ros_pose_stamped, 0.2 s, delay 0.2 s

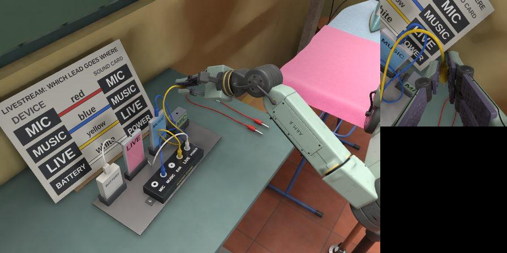R 719 326 225, 88 5 -47, 38 -66 64, 11. Base. Camera 264 913 810, 42 -57 -71, -80 -60 1
pose: {position: {x: 0.7193, y: 0.3255, z: 0.2252}, orientation: {x: 0.776, y: 0.363, z: 0.480, w: 0.190}}
gripper: {position: 0.0107}
base: {forward: 0.0000, left: 0.0000, turn_left: 0.000}

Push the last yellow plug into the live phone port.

pose: {position: {x: 0.7015, y: 0.3812, z: 0.2442}, orientation: {x: 0.777, y: 0.215, z: 0.591, w: 0.035}}
gripper: {position: 0.0000}
base: {forward: 0.0000, left: 0.0002, turn_left: 0.000}
